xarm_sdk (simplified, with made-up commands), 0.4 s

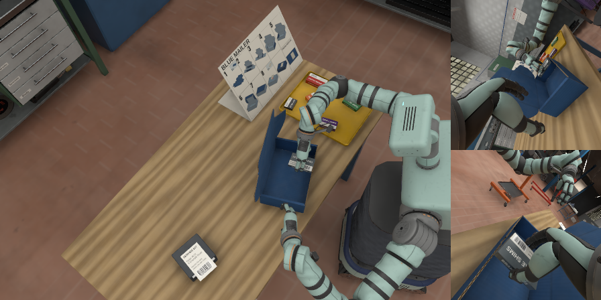R 503 2 114, -1 -1 -100, 13 99 -1, 50, tips 13 9 104, 18 71 105, 3 71 105. L 529 262 183, 35 -31 -89, -10 93 -36, 60, tips 13 -3 105, 18 -76 105, 3 -76 105. Base. Camera 497 679 1423, 20 -45 -87, -96 -25 -10
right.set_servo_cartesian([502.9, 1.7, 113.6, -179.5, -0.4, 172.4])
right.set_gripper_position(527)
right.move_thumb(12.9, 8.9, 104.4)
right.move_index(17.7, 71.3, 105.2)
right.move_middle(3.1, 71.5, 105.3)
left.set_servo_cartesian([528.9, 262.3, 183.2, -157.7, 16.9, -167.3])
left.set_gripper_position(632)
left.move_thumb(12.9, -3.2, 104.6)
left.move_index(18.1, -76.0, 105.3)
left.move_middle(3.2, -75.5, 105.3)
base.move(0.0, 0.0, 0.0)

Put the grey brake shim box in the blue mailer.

right.set_servo_cartesian([529.9, 63.5, 111.2, -180.0, 0.0, 175.9])
right.set_gripper_position(370)
right.move_thumb(12.9, 25.9, 102.4)
right.move_index(17.5, 60.8, 104.5)
right.move_middle(3.2, 64.1, 104.3)
left.set_servo_cartesian([529.0, 262.2, 183.1, -157.6, 16.8, -167.3])
left.set_gripper_position(638)
left.move_thumb(12.1, -3.5, 104.5)
left.move_index(18.1, -75.6, 105.3)
left.move_middle(3.2, -75.8, 105.3)
